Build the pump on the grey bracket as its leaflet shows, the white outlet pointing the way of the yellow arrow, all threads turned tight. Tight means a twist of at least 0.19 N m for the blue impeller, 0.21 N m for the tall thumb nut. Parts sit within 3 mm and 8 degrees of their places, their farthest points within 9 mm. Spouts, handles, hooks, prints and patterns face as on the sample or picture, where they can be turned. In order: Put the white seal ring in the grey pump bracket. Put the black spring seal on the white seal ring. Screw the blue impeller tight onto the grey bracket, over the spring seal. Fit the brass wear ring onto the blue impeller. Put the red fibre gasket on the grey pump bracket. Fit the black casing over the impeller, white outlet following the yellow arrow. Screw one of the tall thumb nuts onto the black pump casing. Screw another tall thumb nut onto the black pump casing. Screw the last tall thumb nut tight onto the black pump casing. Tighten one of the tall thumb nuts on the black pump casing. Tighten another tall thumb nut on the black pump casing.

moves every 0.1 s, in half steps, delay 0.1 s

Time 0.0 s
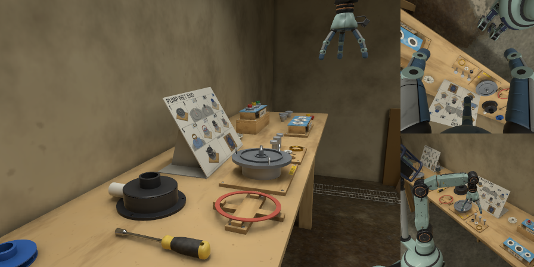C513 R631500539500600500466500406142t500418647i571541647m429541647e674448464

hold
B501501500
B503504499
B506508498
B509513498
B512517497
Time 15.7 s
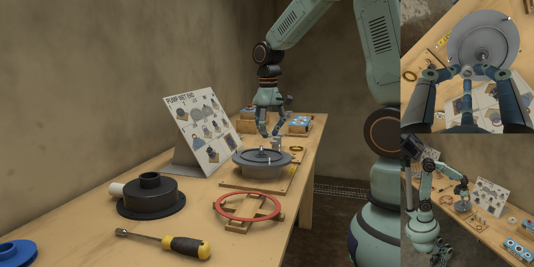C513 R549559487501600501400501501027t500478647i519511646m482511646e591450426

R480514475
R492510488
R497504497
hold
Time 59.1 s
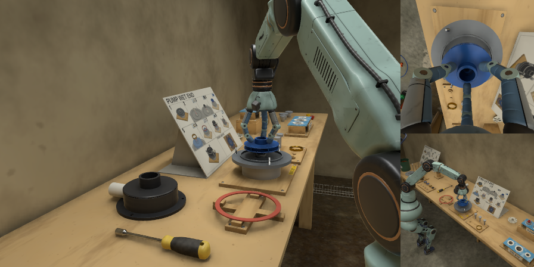C513 R544561481500600500430500572049t500468647i528517647m472516646e547477396

R500500500500380500500
R500500500500380500500
R500500500500382500500
R500500500501382498500
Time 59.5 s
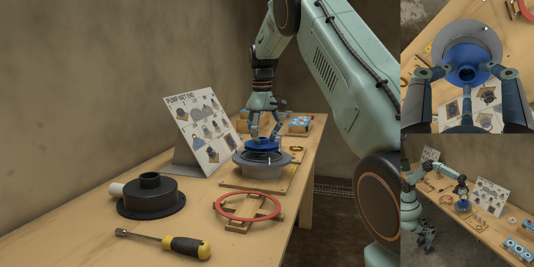C513 R544561481500600500400500491049t500468647i528517647m472516646e547477397

R500500500501380498500
R500500500500382500500
R500500500500382500500
R500500500500390500500
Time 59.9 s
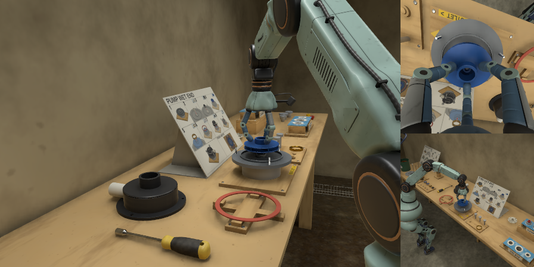C513 R544561481500600500445500417049t500468647i528517647m472516646e547477397

R500500500500432500500
R500500500500474500500
hold
hold
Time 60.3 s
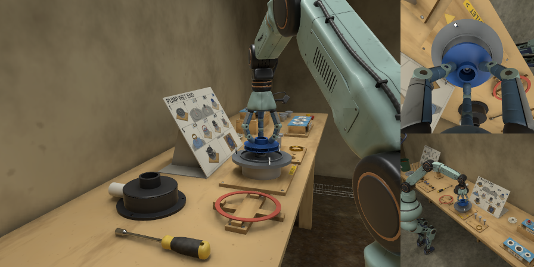C513 R544561481500600500484500401049t500468647i528517647m472516646e547477397

R500500500500504500500t500505500i495497499m504498500
R500500500500506500500
R500500500500506500500t500505500i495497500
R500500500500516500500t500505500i496497500m504498500
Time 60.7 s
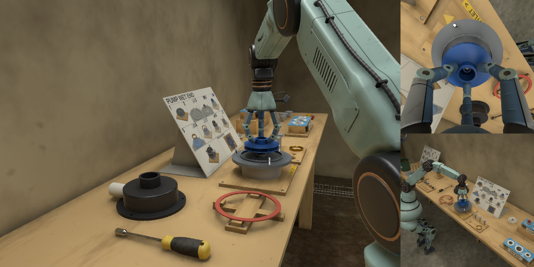C513 R544561481500600500481500402041t500472647i524515646m475514646e547477397

R500500500500554500500t500500499i501500500m504498500
R501500498500596500500t500499500
R501502498500616500500t500507498i492496497m505496498
R500500500500622500500t500514496i484491494m512492495
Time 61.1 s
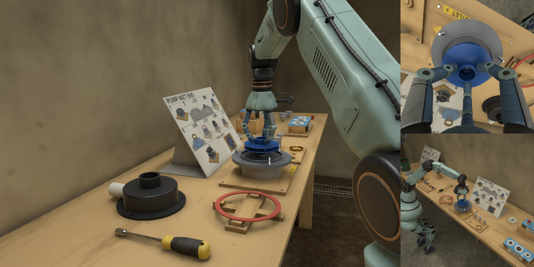C513 R544561481500600500446500416040t500471647i525514647m477514647e546477397

R500500500500620500500t500519493i480489491m517487491
R500500500500620500500t500517493m517486490
R500500500499620502500
R500500500499618502500i483489492
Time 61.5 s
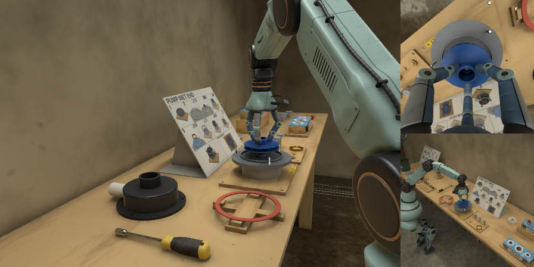C513 R544561481500600500400500501036t500474647i521513646m478515646e546477396

R502500501500622500500m516486491
R500500500500622500500
R500500500499620502500
R503498499499622502500
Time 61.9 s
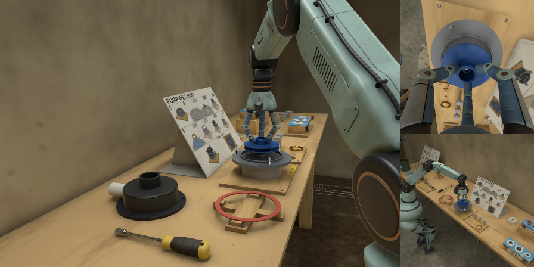C513 R544562481500600500439500579035t500474646i521513646m478515646e546477396

R503498499500622500500i484488492m516485491
R501500498500622500500
R501498498499618502500
R501498498499620502500i483488491m516484490
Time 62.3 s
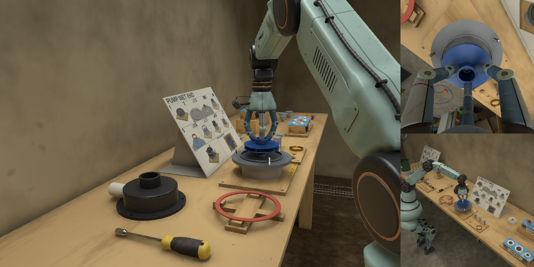C513 R544562481500600500524500597036t500474646i521513646m478515646e547477396

R501498498500622500500
R499498497500620500500
R499498497500620500500m515483491
R499498497499622502500
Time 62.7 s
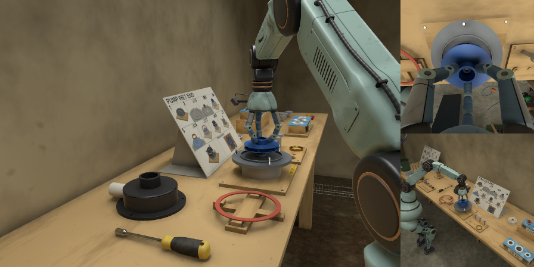C513 R544562481500600501591500542035t500474646i522513646m478514646e547477396

R499498497499622502500
R499498497500620500500
R497498497500620500500
R496498499500622500500
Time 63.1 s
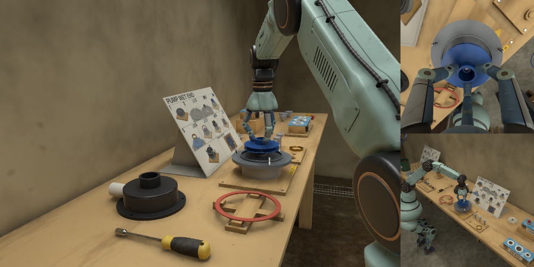C513 R544562481500600501589500455036t500473647i521513646m478514646e547477396

R496498499499620502500
R496498499499612502500
R498498499500572500500
hold
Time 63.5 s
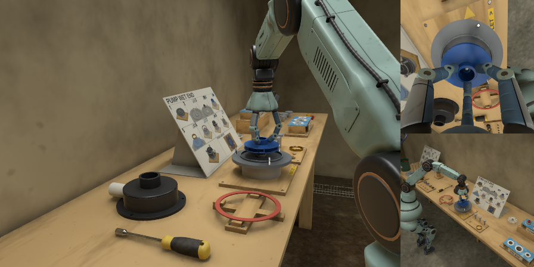C513 R544562481500600500527500404035t500473647i521513646m478513646e547476396

R497498501500504500500i484489492m515483491
hold
Rt500513496i488491495m512489494
R497498501500496500500t500504498i496497498m504496498
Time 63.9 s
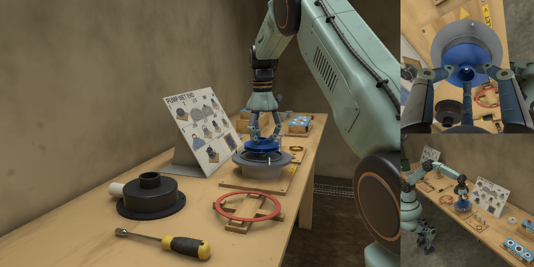C513 R544562481500600500522500402036t500473647i521513646m477513646e547477396

R497498501500494500500t500499500i501500500m499501500
R497500501500492500500t500497500i503501500m497502500
R497500501500484500500t500496500i504502500m496502500
R497502501500444500500t500496500
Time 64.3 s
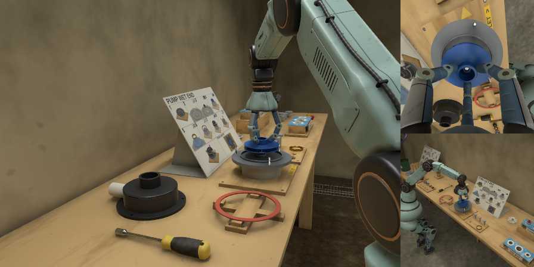C513 R544562481501600500526500404041t500470647i524514646m475515646e546477396

R500502500500402500500t500498500
R500500500500384500500i502501500
R500498500500382500500
R500500500500378500500
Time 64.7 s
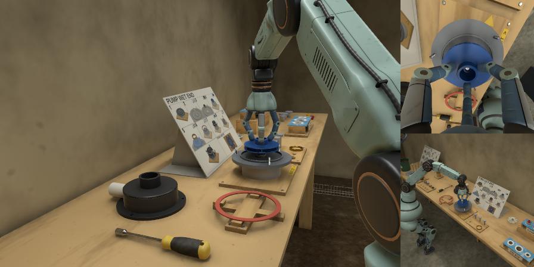C513 R544562481500600500583500444047t500468647i526516646m473516646e546477396

R500500500502380501500i501500500m499500500
R500500500502380501500i501500500
R500500500500382500500
R500500500500378500500
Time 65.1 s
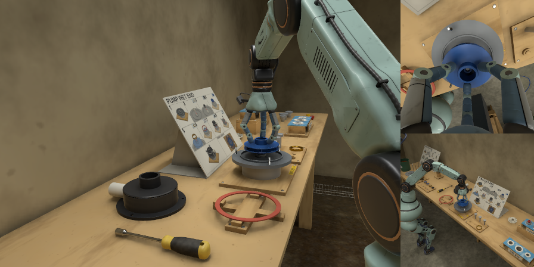C513 R544562481500600501596500530048t500468647i527516646m472516646e547476396

R502500501500380500500
R502500501501378498500
R500500500501380498500
R498500499500380500500
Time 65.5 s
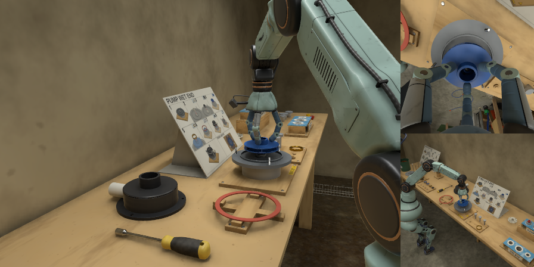C513 R544562481500600500536500593048t500468647i528516646m472516646e547477396

R500500500500382500500
R502500501500378500500
R500500500500378500500
R500500500501380498500
